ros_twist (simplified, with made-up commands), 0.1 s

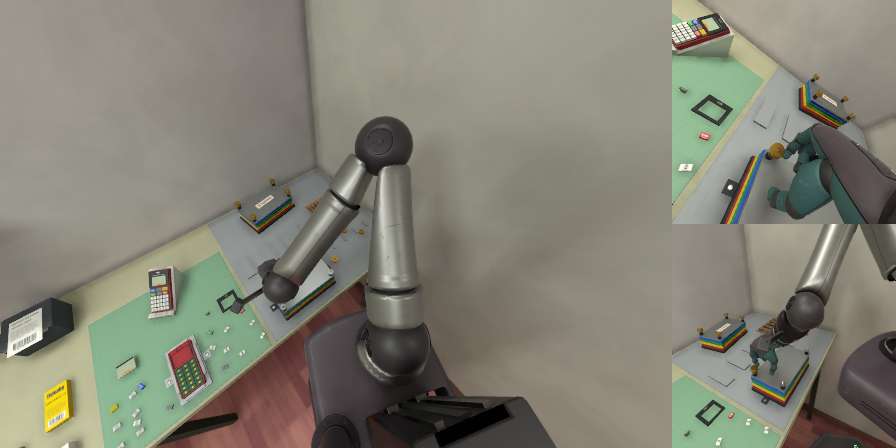R 334 242 960, 0 0 -100, 95 30 0, 26, tips 15 20 124, 14 79 126, 7 43 74, -10 40 66, -22 40 60. Base. Camera 14 132 1639, 58 -17 -80, -28 -96 0

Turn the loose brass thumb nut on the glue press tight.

twist: {linear: {x: -0.044, y: 0.103, z: -0.003}, angular: {x: 0.00, y: 0.00, z: 0.00}}
gripper: {position: 0.023}
thumb: {thumb_x: 0.000, thumb_y: 0.000, thumb_z: 0.000}
index: {index_x: 0.003, index_y: -0.014, index_z: -0.001}
middle: {middle_x: 0.000, middle_y: 0.000, middle_z: 0.000}
ring: {ring_x: 0.000, ring_y: 0.000, ring_z: 0.000}
little: {little_x: 0.000, little_y: 0.000, little_z: 0.000}
cmd_vel: {linear: {x: 0.000, y: 0.000}, angular: {z: 0.00}}
